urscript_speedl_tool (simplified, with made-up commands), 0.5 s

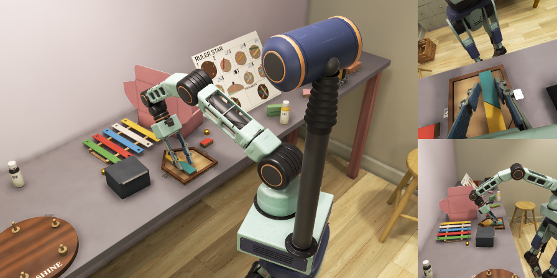R -120 1077 1330, 41 81 -42, -72 1 -69, 42. Base. Camera 1124, -1 59 81, 100 2 0

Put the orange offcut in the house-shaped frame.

speedl(in_tool([0.040, -0.003, -0.035, 0.03, -0.07, -0.04]), a=5)
rq_move(179)
set_base([0.000, 0.000, 0.000])
